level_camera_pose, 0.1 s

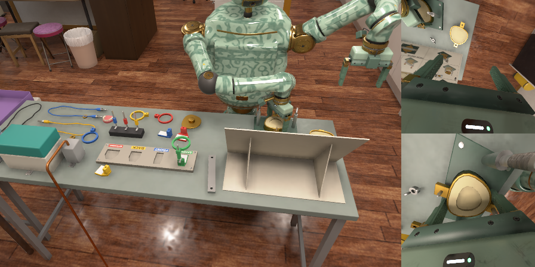R 296 822 954, 0 100 0, -43 0 90, 96. L 518 550 836, 0 100 0, 99 0 -17, 110. Base. Camera 855, -3 67 74, 100 4 0
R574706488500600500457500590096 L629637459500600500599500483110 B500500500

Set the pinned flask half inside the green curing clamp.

R574706489500600500457500590110
